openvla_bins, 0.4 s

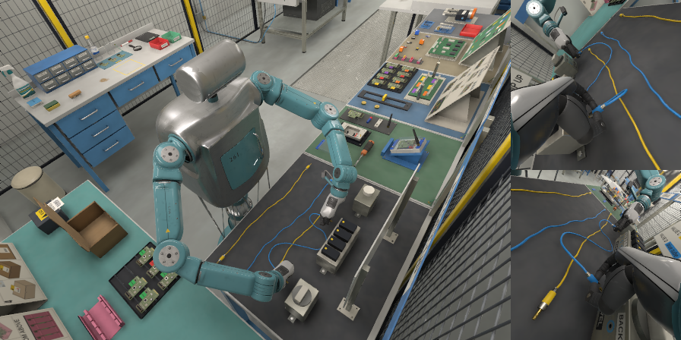R 106 398 1002, 13 66 74, 66 -61 43, 1, tips 18 35 106, 19 56 107, 6 45 62. L 295 208 1138, 14 66 74, 55 -68 49, 0, tips 18 -37 105, 19 -56 107, 6 -45 62. Base. Camera 1056, -13 -66 -74

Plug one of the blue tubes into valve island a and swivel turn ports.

141 135 122 128 125 126 0 128 128 128 128 128 128 128 128 128 137 138 120 128 132 136 0 128 128 128 128 128 128 128 128 128 128 128 128
